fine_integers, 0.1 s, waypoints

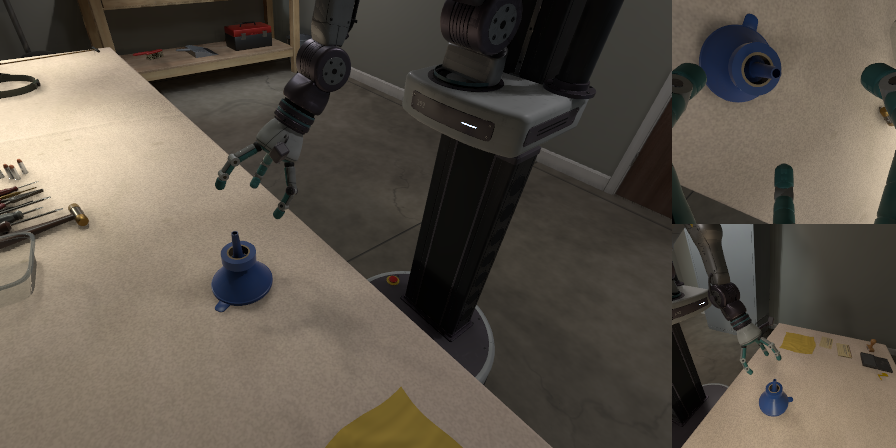R 505 -53 938, 57 -7 -82, 31 -91 29, 99, tips 0 -57 123, 49 28 124, -48 28 123. Camera 735 445 1304, -50 -60 -62, -79 61 4
50468,-5320,93800,27697,5728,8380,9937,0,-5679,12343,4889,2822,12362,-4843,2796,12329

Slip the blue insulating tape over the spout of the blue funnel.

50169,-5241,94358,27690,5705,8314,9959,0,-5829,12322,4945,2859,12347,-4880,2798,12324
